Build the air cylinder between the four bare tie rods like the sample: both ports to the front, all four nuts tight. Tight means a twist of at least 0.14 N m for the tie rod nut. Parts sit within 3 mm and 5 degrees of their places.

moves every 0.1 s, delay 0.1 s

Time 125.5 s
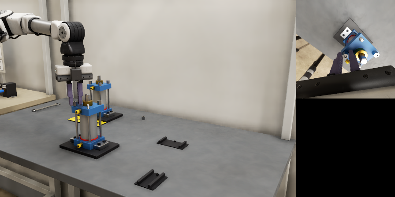C514 R436565491500600500587500550018e361502543

R500500500500438500500e500498499
R500500500500438500500e500503501
R500500500500438500500e500498499
R500500500500437500500e501503500
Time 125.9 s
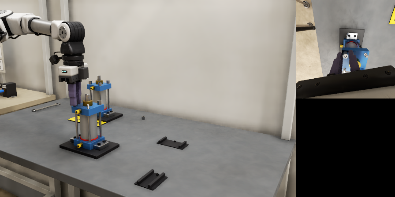C514 R436565491500600500517500598018e361502543

R500500500500437500500e500497498
R500500500500438500500e500503501
R500500500500438500500e500498499
R500500500500438501500e502503501
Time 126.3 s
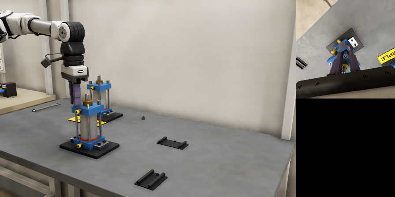C514 R436565491501600500436501577018e361502543

R500500500500437501500e501497499
R500500500501438500500e501502501
R500500500501442500482e500499500
R500500500500462500500
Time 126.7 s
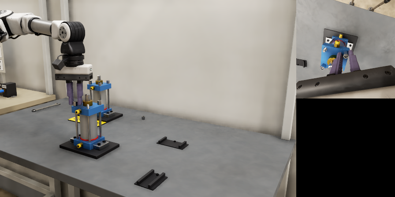C514 R436565491500600500400500500018e361502543

R500500500500484500500
hold
R500500500500500500500
hold
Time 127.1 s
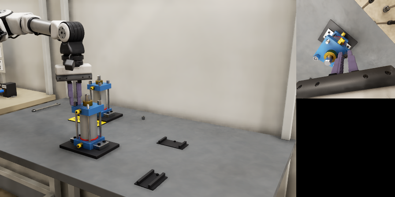C514 R436565491501600500406501466012e361501543

hold
hold
R500500500500524500500
R500500500500548500500e505521506
R500500500500561500500
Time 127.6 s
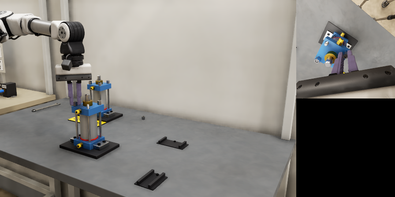C514 R436565491500600500401500487012e361502543

R500500500500562500500
R500500500500563500500
R500500500499563500500e506526505
R500500500499562500500
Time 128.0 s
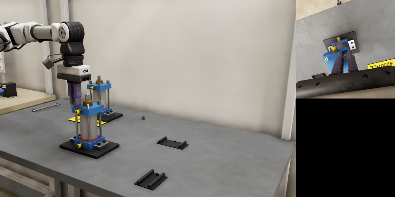C514 R436565491500600500426500567012e363512546

R500501500500562500500
R500501500500562500500e503512502
R500501500500562500500e501502500
R500501500500562500500
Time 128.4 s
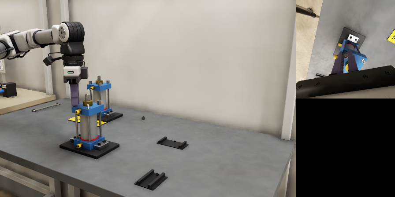C514 R436566491500600500504500600012e366520547

R500500500499563500500e498498500
R500500500499563500500
R500500500500562500500e501501500
R500500500500562500500e499497500
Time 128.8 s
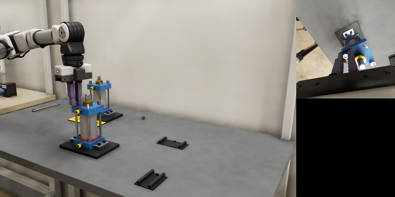C514 R436566491500600500579500561012e365520547

R500500500500562500500
R500500500500563500500e499498500
R500500500500563500500e499498500
R500500500500562500500e500500500
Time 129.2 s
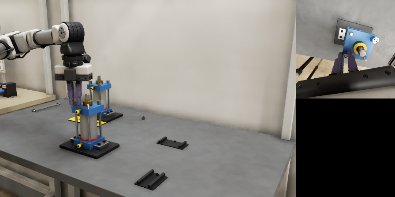C514 R436566491500600500598500479012e366520547

R500500500500562500500e499498500
R500500500500562500500
R500500500500562500500e500504501
R500500500499563500500e498498500
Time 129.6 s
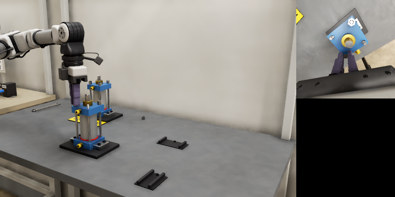C514 R436566491500600500547500412012e366520547

R500500500500559500500
R500500500500538500500
R500500500500516500500
hold
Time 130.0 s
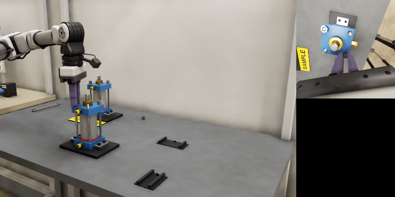C514 R436566491500600500483500402012e366521547

hold
R500500500500499500514
R500500500500500500506
R500500500500500500500
hold
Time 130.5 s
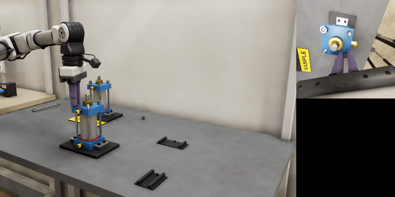C514 R436566491500600500482500402012e366522547

hold
hold
R500500500500496500500
R500500500500476500500
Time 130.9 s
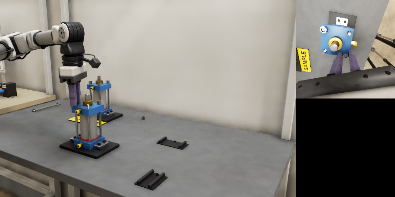C514 R436566491500600500482500402018e366522547

R500500500500453500500
R500500500500440500500
R500500500500438500500
R500500500500438500500
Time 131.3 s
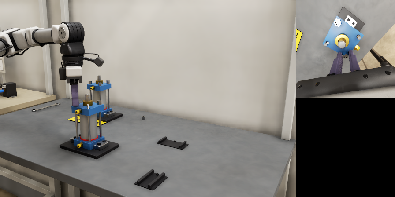C514 R436566491500600500535500406018e365516547

R500500500500438500500
R500500500500438500500
R500500500500438500500
R500500500500437500500
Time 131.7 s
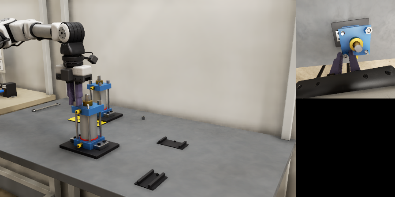C514 R436566491500600500594500466018e363507545

R500500500500437500500e497490497
R500499500500438500500e498495498
R500500500500438500500e500503501
R500500500500438500500e500498499
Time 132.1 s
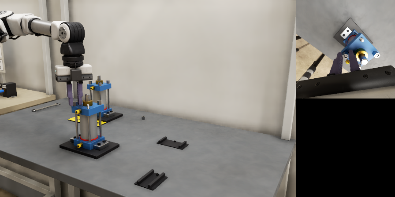C514 R436566491500600500587500550018e362502543

R500500500500438500500e500503501
R500500500500438500500e499498499
R500500500500437500500e500503501
R500500500501437500500e501498499
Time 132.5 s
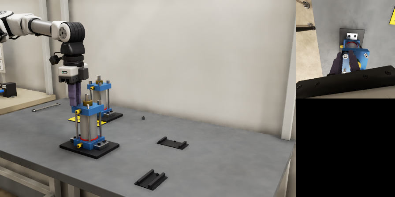C514 R436566491500600500518500598018e361502543

R500500500501438500500e501503501
R500500500500438500500e499498499
R500500500500438500500e500503501
R500500500500437500500e500498499
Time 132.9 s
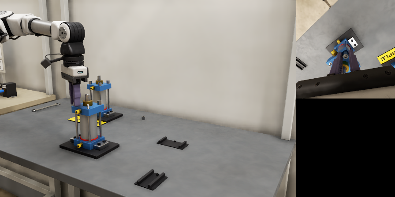C514 R436566491500600500436500577018e361502543

R500500500500438500500e500503501
R500500500500438500500e499494498
R500500500500442500482
R500500500501461500500
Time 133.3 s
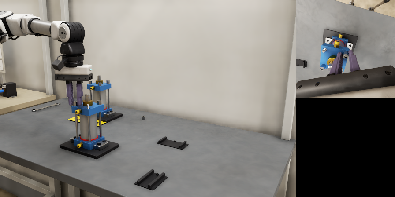C514 R436566491501600499400501500018e361501543

hold
hold
R500500500499500500500
hold
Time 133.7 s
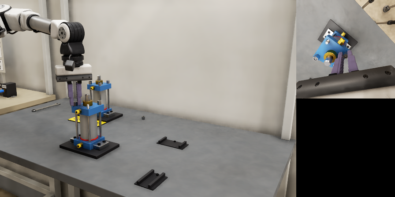C514 R436566491501600500406501466012e361497541

hold
hold
R500500500500524500500e502513505
R500500500500547500500
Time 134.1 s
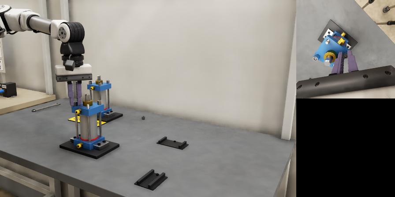C514 R436566491501600500405500468012e361497541

R500500500500559500500
R500500500500560500500
R500500500500560500500e505525507
R500500500500560500500
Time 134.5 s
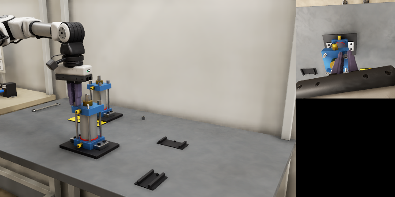C514 R436566491500600500412500547012e362506544

R500500500500560500500
R500500500500561500500
R500500500500560500500e506524504
R500500500499560500500
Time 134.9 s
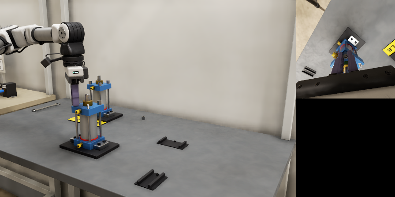C514 R436566491500600500477500597012e364515546

R500500500499560500500e501507501
R500500500500560500500e500499500
R500500500500560500500
R500500500500561500500e500500500
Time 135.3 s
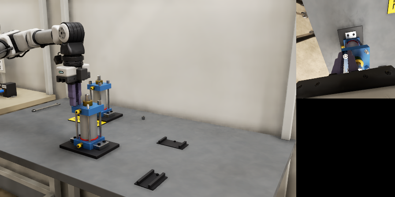C514 R436566491500600500556500583012e365519547

R500500500499561500500e498498500
R500500500499560500500
R500500500500560500500e500500500
R500500500500559500500e500498500
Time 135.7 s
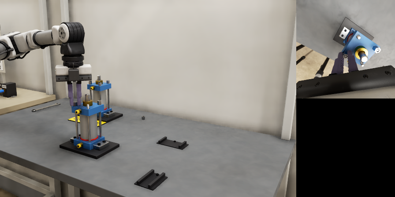C514 R436566491500600500599500512012e366521547

R500500500500552500500
R500500500500544500500e500500500
R500500500500539500500e498492499
R500500500500538500500
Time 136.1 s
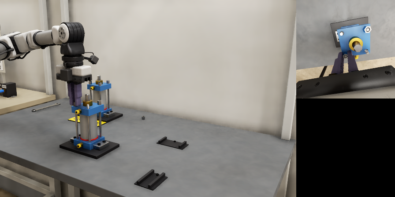C514 R436566491500600500584500446012e366521547

R500500500500539500500
R500500500500537500500e502503500
R500500500500524500500
R500500500500510500500
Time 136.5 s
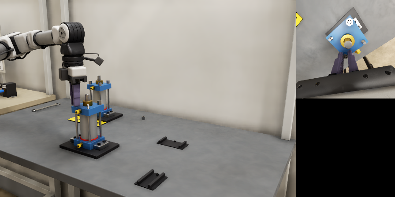C514 R436566491500600500547500412013e366521547

hold
hold
R500500500500501500514
R500500500500501500505
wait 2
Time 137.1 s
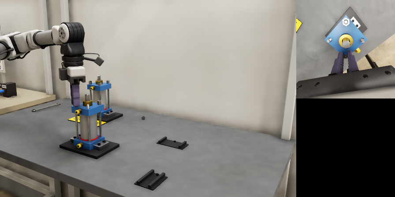C514 R436566491500600500544500410013e366521547

hold
hold
R500499500
R500493500
R500485500
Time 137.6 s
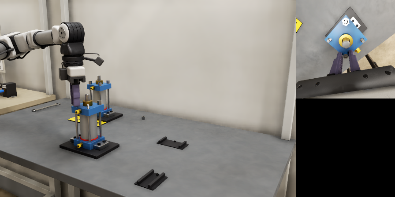C514 R436566491500600500543500410018e366521547

R501472502e495472496
R503463505500499500512e492460493
R507465511500497500500e495467493
R511476515500493500500
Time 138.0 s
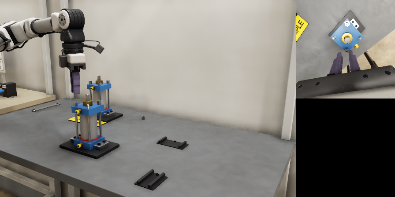C514 R437554493501600500544500410019e364511546

R513489518500481500500
R514498518500468500500
R516506523500459500500
R520511529500456500500
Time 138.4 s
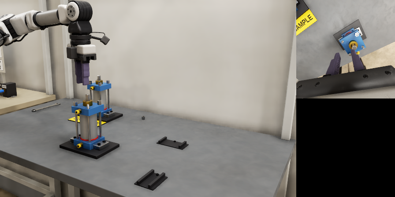C514 R442550500500600500570500429030e364505544

R524515534500455500500
R526516535500455500500
R526517535500455500500
R525517536500455500500
